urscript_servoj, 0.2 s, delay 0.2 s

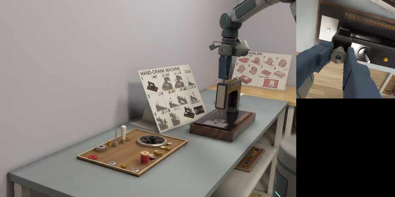R joints 60 27 89 1 65 145, 322 -498 260, 1 1 -100, -43 -90 -1, 24. Torso joints 167. Base. Camera 498 1157 521, 10 -97 -23, -99 -11 5
servoj([1.0463, 0.4740, 1.5452, 0.0114, 1.1262, 2.5330])
rq_move(188)
set_torso([0.167])
set_base([0.000, 0.000, 0.0000])

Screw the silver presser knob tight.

servoj([1.0470, 0.4742, 1.5432, 0.0105, 1.1302, 2.6503])
rq_move(219)
set_base([0.000, 0.000, 0.0001])
